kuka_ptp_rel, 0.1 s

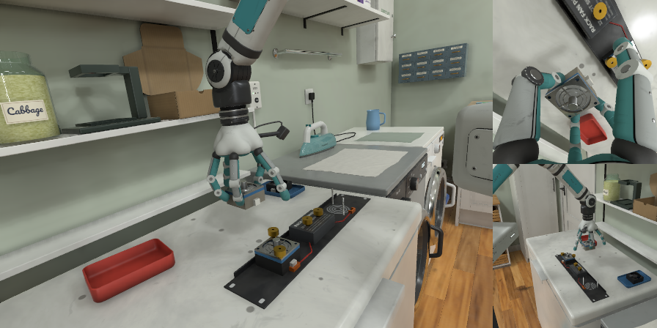R joints -36 41 96 0 44 -81, 518 336 112, 0 -1 -100, -46 89 -1, 61, tips 0 -39 146, 90 -30 145, 22 32 146, -22 32 146, -90 -29 145. Torso joints 772. Base. Camera -27 470 313, 94 -25 -24, -29 -95 -11

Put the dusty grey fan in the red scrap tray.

PTP_REL {A1 -1.85, A2 1.56, A3 -2.95, A4 -0.03, A5 1.28, A6 2.36}
GRIP(46.5)
SET_index({index_x -0.6, index_y 1.0, index_z -0.2})
SET_middle({middle_x 1.1, middle_y -1.1, middle_z 0.0})
SET_ring({ring_x -1.3, ring_y -1.2, ring_z 0.0})
SET_little({little_x 1.3, little_y 0.2, little_z 0.0})
